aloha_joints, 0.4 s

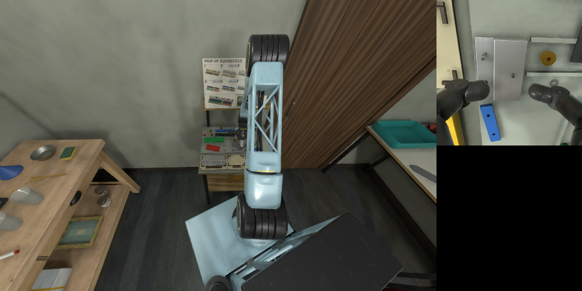R joints 28 45 -2 114 6 16 -10, 595 -295 62, 7 -3 -100, 91 -41 8, 48, tips 0 -37 158, 30 124 157, 0 35 160, -30 124 157. Torso joints 609. Camera 9 170 935, 57 -27 -78, -43 -90 0
[0.482, 0.783, -0.030, 1.993, 0.101, 0.285, -0.171, 0.32, 0.000, -0.037, 0.158, 0.030, 0.124, 0.157, 0.000, 0.035, 0.160, -0.030, 0.124, 0.157, 0.609]

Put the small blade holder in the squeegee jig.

[0.479, 0.824, -0.029, 1.981, 0.107, 0.257, -0.164, 0.32, 0.000, -0.037, 0.158, 0.030, 0.124, 0.157, 0.000, 0.035, 0.160, -0.030, 0.125, 0.157, 0.609]
